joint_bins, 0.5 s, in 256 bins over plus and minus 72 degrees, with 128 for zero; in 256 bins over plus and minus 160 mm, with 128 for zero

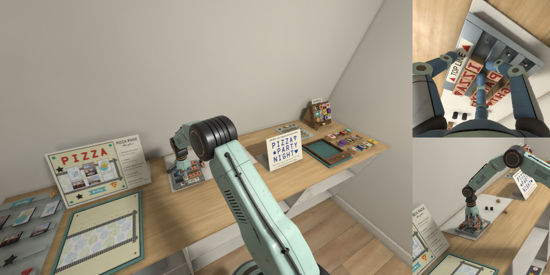R joints -10 49 80 -1 47 13, 574 105 47, -2 0 -100, 100 -4 -2, 44, tips 0 -56 145, 16 9 146, -14 8 145. Torso joints 311. Base. Camera 49 177 736, 73 -30 -62, -38 -93 0

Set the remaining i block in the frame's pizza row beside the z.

128 128 128 128 128 128 48 128 134 128 126 127 128 139 126 127 128 128 128 128
